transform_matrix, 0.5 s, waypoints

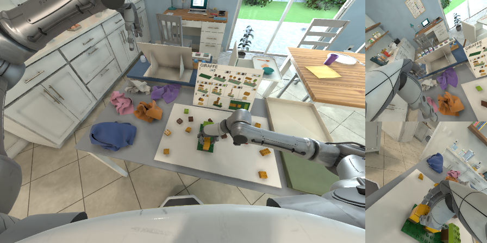R 446 -159 94, 0 0 -100, 25 97 0, 26, tips 15 29 134, 26 71 135, 6 71 135, -11 47 60. L 688 140 515, 0 0 -100, -100 0 0, 104, tips 9 10 133, 25 -112 135, 6 -113 135, -11 -113 131. Base. Camera 129 -5 725, 59 -4 -80, -6 -100 0
right matrix: -0.967 0.253 0.000 0.446 0.253 0.967 0.000 -0.159 0.000 0.000 -1.000 0.094; gripper: 0.026; thumb: 0.015 0.029 0.134; index: 0.026 0.071 0.135; middle: 0.006 0.071 0.135; ring: -0.011 0.047 0.060
left matrix: 0.000 -1.000 -0.002 0.688 -1.000 0.000 0.002 0.140 -0.002 0.002 -1.000 0.515; gripper: 0.104; thumb: 0.009 0.010 0.133; index: 0.025 -0.112 0.135; middle: 0.006 -0.113 0.135; ring: -0.011 -0.113 0.131
base: 0.000 0.000 0.000

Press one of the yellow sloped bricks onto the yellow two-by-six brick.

right matrix: -0.967 0.254 -0.001 0.445 0.254 0.967 0.000 -0.160 0.001 -0.001 -1.000 0.084; gripper: 0.011; thumb: 0.017 0.052 0.126; index: 0.024 0.060 0.132; middle: 0.006 0.060 0.131
left matrix: 0.000 -1.000 -0.002 0.688 -1.000 0.000 0.001 0.140 -0.001 0.002 -1.000 0.515
